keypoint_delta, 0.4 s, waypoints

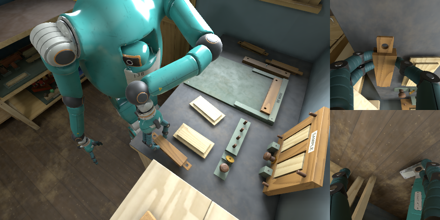R -497 1104 366, 20 97 -13, -13 16 98, 126, tips 0 -75 146, 12 74 147, -12 74 147. L -25 571 239, 25 94 -23, 69 0 72, 34, tips 0 25 145, 12 -26 146, -12 -26 147. Base. Camera 1461, -1 83 55, 100 1 0

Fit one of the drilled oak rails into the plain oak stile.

R500500500 L556474553489501493511501514t500472488i500522493m500524492 B500500500
